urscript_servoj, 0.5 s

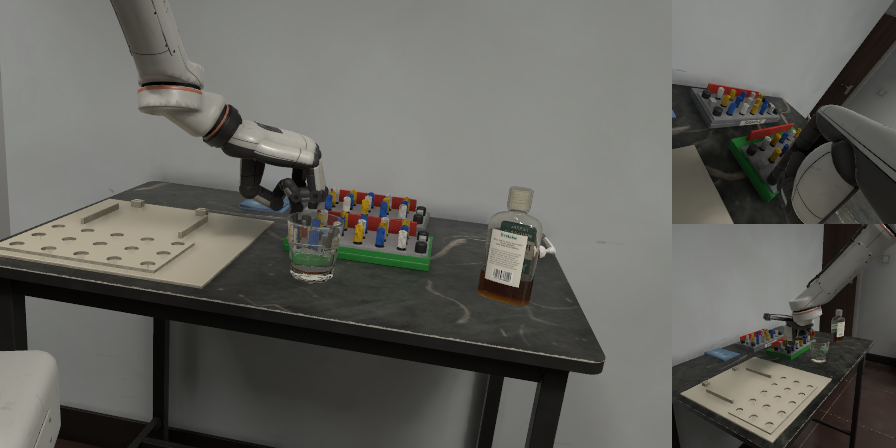R joints 19 38 97 -97 52 116, 674 -379 809, 15 -30 -94, 13 -94 32, 0, tips 29 63 114, 25 67 177, 9 62 105, -14 57 94, -32 55 85. Torso joints 429. Base. Camera -288 -203 1078, 93 -24 -27, -22 -97 9
servoj([0.3256, 0.6640, 1.6949, -1.6960, 0.9049, 2.0169])
rq_move(255)
set_thumb([0.029, 0.063, 0.114])
set_index([0.025, 0.067, 0.177])
set_middle([0.009, 0.062, 0.105])
set_ring([-0.014, 0.057, 0.094])
set_little([-0.032, 0.055, 0.085])
set_torso([0.429])
set_base([0.000, 0.000, 0.0000])

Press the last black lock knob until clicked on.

servoj([0.3274, 0.6930, 1.6914, -1.7048, 0.8978, 2.0362])
set_index([0.024, 0.068, 0.177])
set_middle([0.009, 0.062, 0.106])
set_torso([0.428])
set_base([0.000, 0.000, 0.0001])
